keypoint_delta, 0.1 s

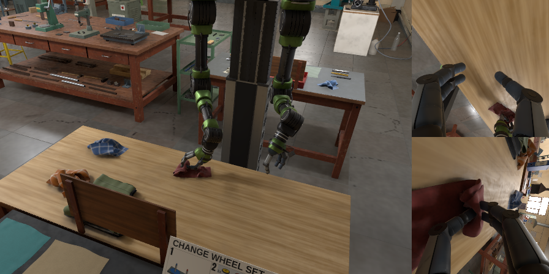R -80 988 1311, -81 58 5, -58 -81 4, 3, tips 0 -15 143, 12 5 148, -12 5 147. L 327 859 1132, 0 100 0, -78 0 -62, 52, tips 0 35 145, 12 -34 146, -12 -35 146. Base. Camera 1832, 2 53 85, 100 -3 0

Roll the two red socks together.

R497494501511511498513520498t500519491i500483489m500484490 L500500500503500503496500497t500500500i500500500m500500500 B500500500
